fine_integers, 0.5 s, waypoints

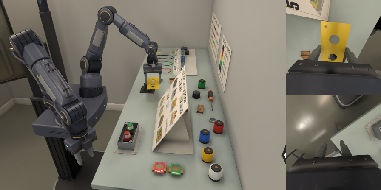R 301 -458 121, -1 0 -100, 49 87 0, 43. L 462 217 113, 1 1 -100, -99 -16 -1, 75. Base. Camera 669 -996 769, -19 83 -52, 98 20 -4
30113,-45795,12111,-7999,-30281,-4,4328,46207,21733,11267,-23806,20354,-21,7523,0,0,0

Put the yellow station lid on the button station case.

30133,-45828,12083,-8000,-30284,-3,4328,41123,2579,11428,-23212,21154,-59,7032,-1,0,0
